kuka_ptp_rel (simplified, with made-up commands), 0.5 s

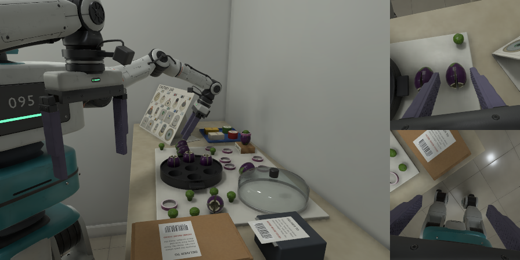R joints 109 5 -75 102 -68 102 -78, 302 41 257, 0 0 -100, 0 -100 0, 128. L joints 9 108 -63 51 131 -94 -20, 67 715 91, -38 -32 -87, -65 76 0, 60. Torso joints 377. Base. Camera 707 -259 455, -49 82 -28, 85 52 2

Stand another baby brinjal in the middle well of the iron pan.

L: PTP_REL {A1 0.25, A2 -2.54, A3 -0.93, A4 -0.47, A5 -0.47, A6 2.14, A7 0.49}
